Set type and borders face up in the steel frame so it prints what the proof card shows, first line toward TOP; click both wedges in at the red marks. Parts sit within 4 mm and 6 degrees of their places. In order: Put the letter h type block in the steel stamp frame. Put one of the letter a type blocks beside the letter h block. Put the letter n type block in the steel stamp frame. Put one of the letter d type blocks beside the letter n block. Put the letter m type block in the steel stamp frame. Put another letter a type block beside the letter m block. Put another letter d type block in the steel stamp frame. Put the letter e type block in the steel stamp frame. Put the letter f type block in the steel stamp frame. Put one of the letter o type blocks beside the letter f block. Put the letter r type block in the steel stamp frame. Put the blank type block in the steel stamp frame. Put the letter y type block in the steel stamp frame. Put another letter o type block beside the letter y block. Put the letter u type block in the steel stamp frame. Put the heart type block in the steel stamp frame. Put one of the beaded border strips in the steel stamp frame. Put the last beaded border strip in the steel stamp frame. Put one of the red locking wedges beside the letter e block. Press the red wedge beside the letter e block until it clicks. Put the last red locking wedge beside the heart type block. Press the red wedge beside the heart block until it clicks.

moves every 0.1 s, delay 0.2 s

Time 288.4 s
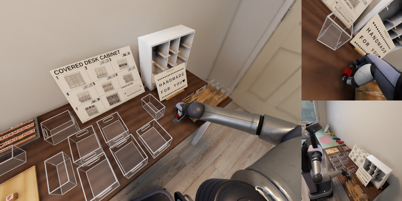C550 R534647346499600503476497597016t513520604i513559605m506537562r492534555e593576276 E480549

Rt500504500i500496500
Rt500504500i500496500
Rt500500499i500499500
Rt500505498i500494498m500500499r500500499
Rt501511497i502489497m500500497r500500497
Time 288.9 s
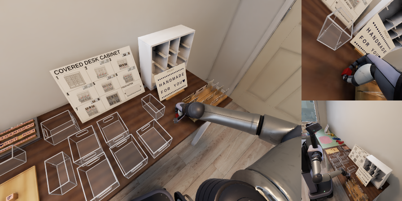C550 R534647346499600503476497597010t513523605i513556605m506537562r492534555e593576276 E480549

R500498500t501514497i502487496
R500490500m500500497
R499478500t501513496i502487496m500500497r500500498
R499461499t501513496r500500498
